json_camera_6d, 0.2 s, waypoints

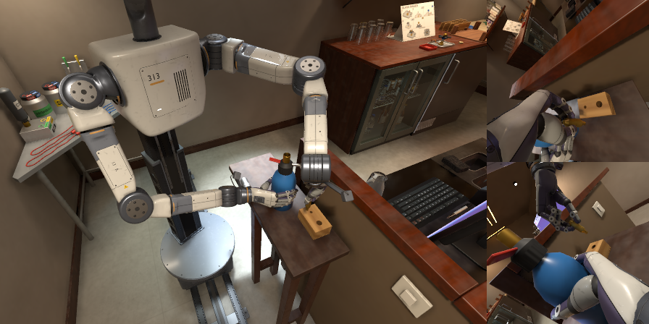R 156 86 967, 73 -40 55, 68 47 -56, 89, tips 14 -3 125, 21 104 124, 4 99 126, -13 100 123, -28 105 101. L 220 122 824, -23 71 67, -67 38 -63, 10, tips 16 -34 125, 24 -59 125, 6 -58 126, -10 -43 56, -22 -42 51. Base. Camera 820, -3 -75 -66
{"right": {"position": [0.156, 0.086, 0.967], "rotation": [0.033, -0.784, -0.620, 0.681, 0.471, -0.560], "gripper": 0.089, "thumb": [0.014, -0.003, 0.125], "index": [0.021, 0.104, 0.124], "middle": [0.004, 0.099, 0.126], "ring": [-0.013, 0.100, 0.123], "little": [-0.028, 0.105, 0.101]}, "left": {"position": [0.220, 0.122, 0.824], "rotation": [0.701, 0.598, -0.389, -0.674, 0.378, -0.635], "gripper": 0.010, "thumb": [0.016, -0.034, 0.125], "index": [0.024, -0.059, 0.125], "middle": [0.006, -0.058, 0.126], "ring": [-0.010, -0.043, 0.056], "little": [-0.022, -0.042, 0.051]}, "base": [0.000, 0.000, 0.000]}

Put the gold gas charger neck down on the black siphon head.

{"right": {"position": [0.156, 0.087, 0.968], "rotation": [0.037, -0.784, -0.620, 0.683, 0.473, -0.557], "gripper": 0.074, "thumb": [0.014, 0.032, 0.126], "index": [0.020, 0.084, 0.128], "middle": [0.005, 0.084, 0.126], "ring": [-0.012, 0.092, 0.124], "little": [-0.028, 0.105, 0.101]}, "left": {"position": [0.208, 0.106, 0.816], "rotation": [0.801, 0.517, -0.302, -0.541, 0.407, -0.736], "gripper": 0.000, "thumb": [0.016, -0.045, 0.122], "index": [0.023, -0.055, 0.124], "middle": [0.006, -0.050, 0.123], "ring": [-0.010, -0.043, 0.056], "little": [-0.021, -0.041, 0.051]}, "base": [0.000, 0.000, 0.000]}
